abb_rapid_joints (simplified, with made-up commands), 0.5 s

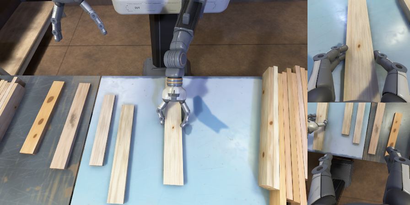R joints 22 115 12 12 -94 59, 513 -300 289, 41 6 -91, 20 -98 3, 126, tips 0 -75 146, 12 74 147, -12 74 147. L joints -18 75 105 -26 -32 117, 710 16 21, 73 0 -68, -9 -99 -10, 62, tips 0 43 146, 12 -34 147, -12 -38 147. Torso joints 669. Camera 961 -24 637, -48 -6 -87, -4 100 -5
T_ROB_R: MoveAbsJ [21.7,115.2,12.0,11.9,-93.9,59.3], v10, fine, tool0;
T_ROB_R: g_MoveTo 126.1;
T_ROB_R: Set_thumb [0.0,-74.8,145.6];
T_ROB_R: Set_index [11.5,73.5,146.8];
T_ROB_R: Set_middle [-11.5,73.5,146.8];
T_ROB_L: MoveAbsJ [-17.8,74.5,104.5,-25.5,-31.7,117.2], v10, fine, tool0;
T_ROB_L: g_MoveTo 61.8;
T_ROB_L: Set_thumb [0.0,43.3,145.6];
T_ROB_L: Set_index [11.5,-33.5,146.8];
T_ROB_L: Set_middle [-11.5,-37.8,147.1];
Set_torso [668.7];

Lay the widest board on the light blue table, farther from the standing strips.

T_ROB_R: MoveAbsJ [16.2,107.9,23.3,10.4,-81.6,63.0], v150, fine, tool0;
T_ROB_R: g_MoveTo 94.0;
T_ROB_R: Set_thumb [0.0,-57.3,145.3];
T_ROB_R: Set_index [11.5,51.8,146.5];
T_ROB_R: Set_middle [-11.5,51.8,146.5];
T_ROB_L: MoveAbsJ [-17.8,75.4,102.5,-24.8,-32.4,116.1], v20, fine, tool0;
T_ROB_L: g_MoveTo 85.7;
T_ROB_L: Set_thumb [0.0,55.8,145.6];
T_ROB_L: Set_index [11.5,-52.3,146.8];
T_ROB_L: Set_middle [-11.5,-52.0,147.1];
